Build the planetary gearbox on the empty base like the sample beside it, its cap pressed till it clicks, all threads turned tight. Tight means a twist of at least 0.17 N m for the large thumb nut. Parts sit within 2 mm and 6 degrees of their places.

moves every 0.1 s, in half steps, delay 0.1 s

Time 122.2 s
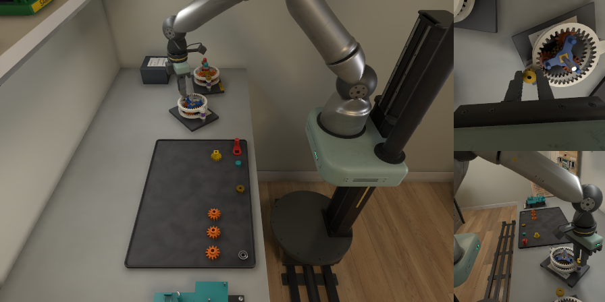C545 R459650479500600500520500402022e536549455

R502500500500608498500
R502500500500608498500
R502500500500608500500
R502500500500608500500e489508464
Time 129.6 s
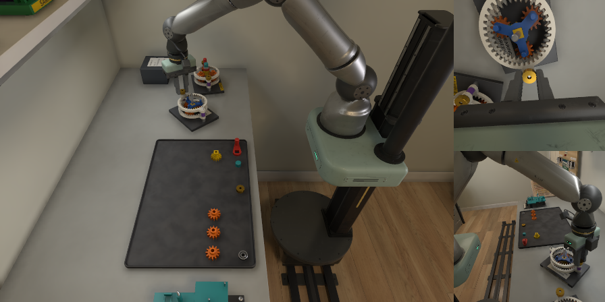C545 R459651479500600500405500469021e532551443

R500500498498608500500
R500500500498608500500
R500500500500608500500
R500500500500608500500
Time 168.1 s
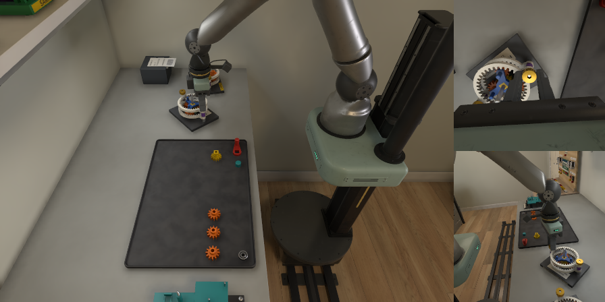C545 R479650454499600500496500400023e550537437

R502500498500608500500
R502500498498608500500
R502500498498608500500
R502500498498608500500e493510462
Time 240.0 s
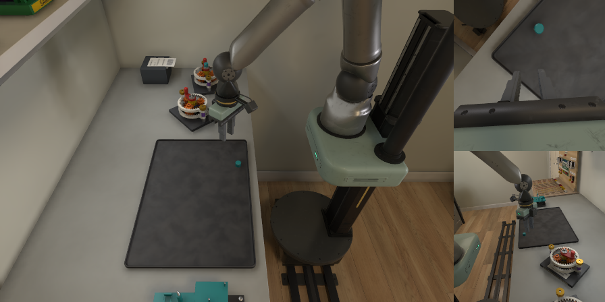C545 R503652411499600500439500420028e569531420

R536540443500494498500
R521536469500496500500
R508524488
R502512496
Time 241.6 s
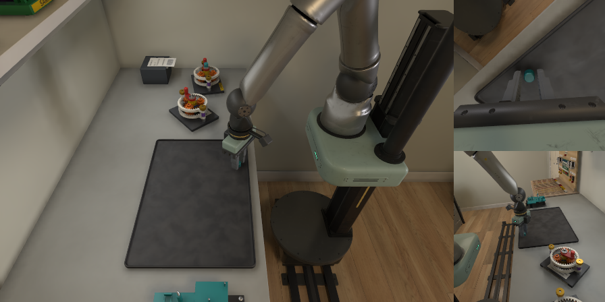C545 R510666401500600500443500418017e563535413

hold
hold
R500496500
R500482500
R498466504
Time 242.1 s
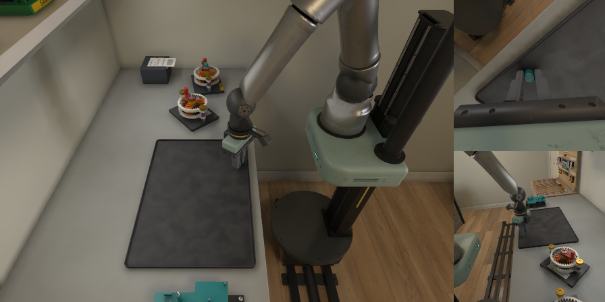C545 R509665401500600500443500418017e564535414

R491448516
R479436531
R464444557
R453458574e497494526
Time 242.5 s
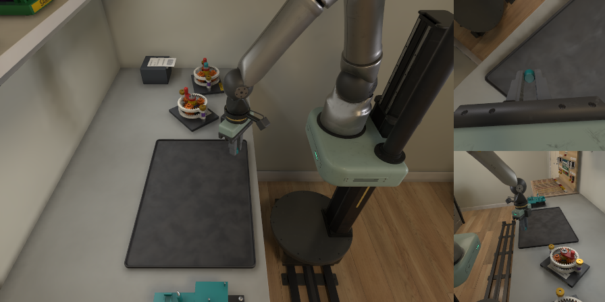C545 R505652409500600500443500418017e569531421

R449464580e489498522
R451464580500500500500e485500521
R449466582
R449466582
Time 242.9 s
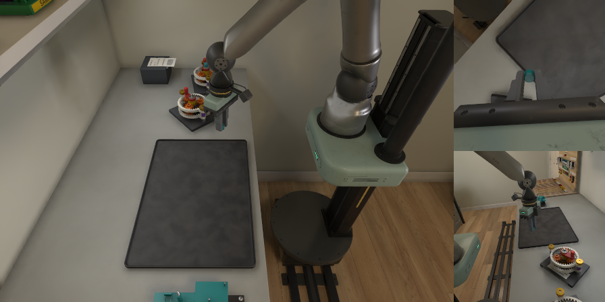C545 R494644427500600500443500418017e566531426

R449468580
R449470582
R447476584
R447482584
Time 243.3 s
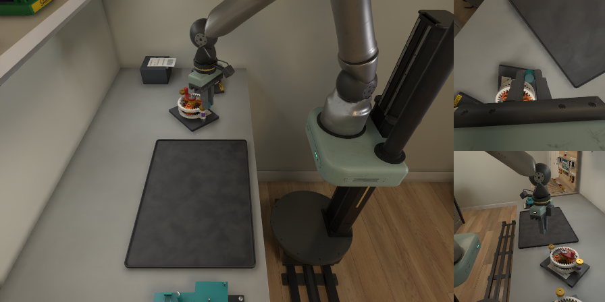C545 R482638445500600500443500418017e559533430

R445490584
R447496582
R458506569
R470514549
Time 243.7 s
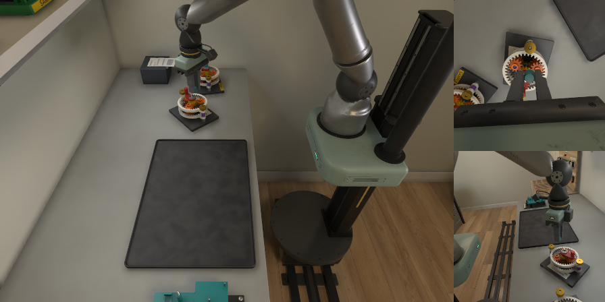C545 R471637463500600500443500418017e548539435

R485526523
R496532506
R500520500
hold
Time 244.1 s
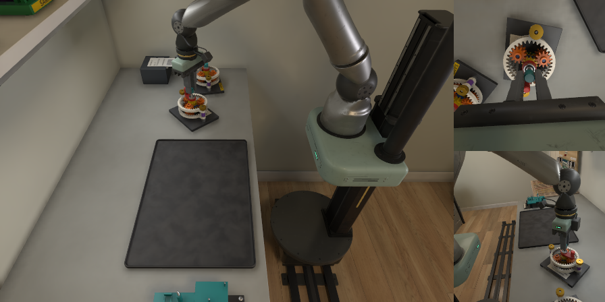C545 R469642466500600500443500418017e544541437

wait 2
R500500498
R500502498
hold
R500502500
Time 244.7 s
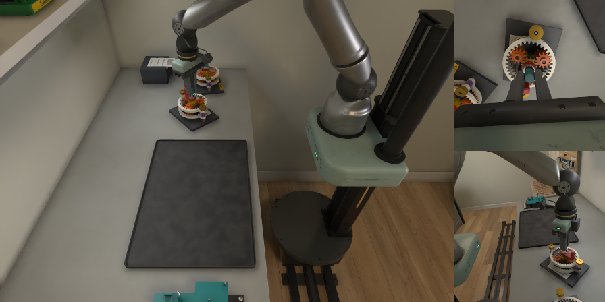C545 R469642466500600500443500418017e544541436

R502506500
R500510500
R500510500
R500512498
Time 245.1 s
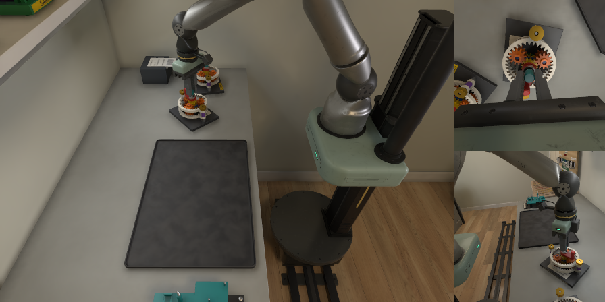C545 R469643466500600500443500418017e543542436

R500506500
hold
hold
hold
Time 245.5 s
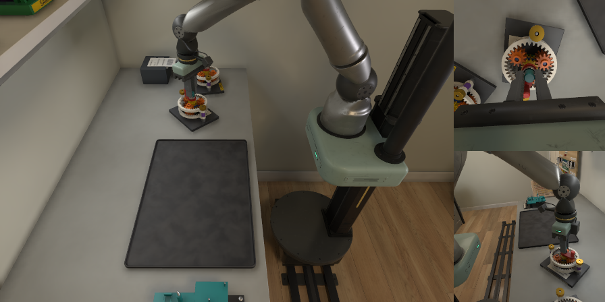C545 R469645466500600500443500418017e543542437

R500500498500500500510
R500500498500500500508
hold
hold
R500492502
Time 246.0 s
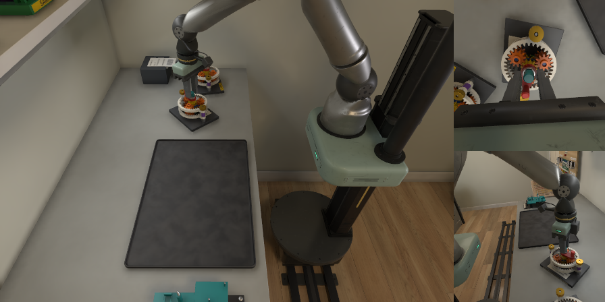C545 R469645466500600500443500418025e543542436

R500482502
R500478500
R500486498
R500494500
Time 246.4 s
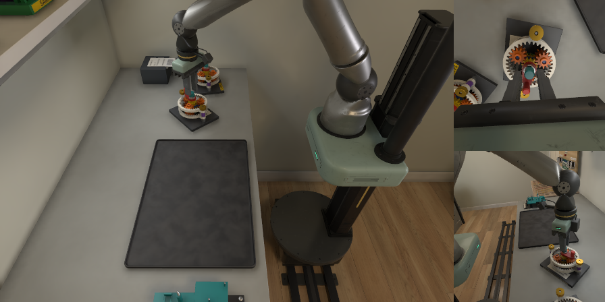C545 R469641466500600500443500418025e544541437

hold
hold
R500500500500500500482
hold
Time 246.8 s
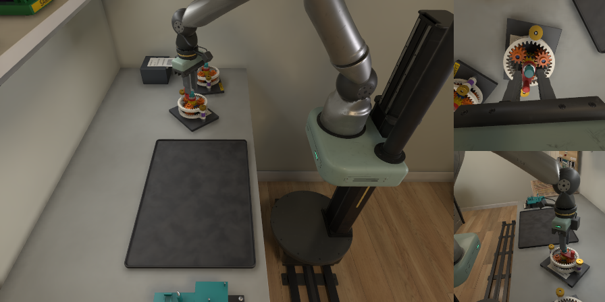C545 R469641466500600500443500418025e544541437

hold
hold
hold
R500506500
R500512500
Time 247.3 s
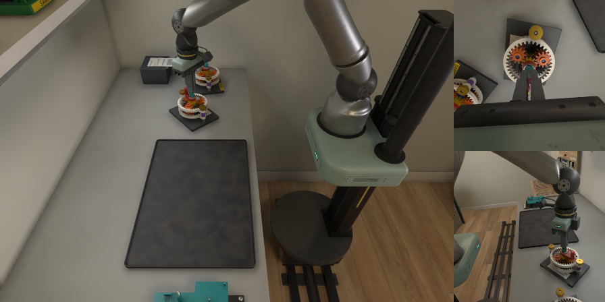C545 R469641466500600500443500418004e544541437

R500516500
R500516500
R500520500
R500526500
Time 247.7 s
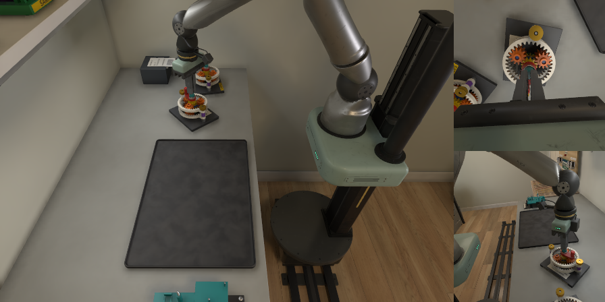C545 R469642466499600500443500418004e544541437

hold
hold
R500512500
R500500500
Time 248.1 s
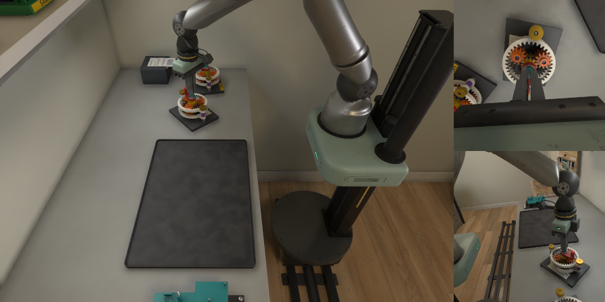C545 R469642466500600500443500418004e544541437

R500496500
R500494500500500500521
hold
R500498500
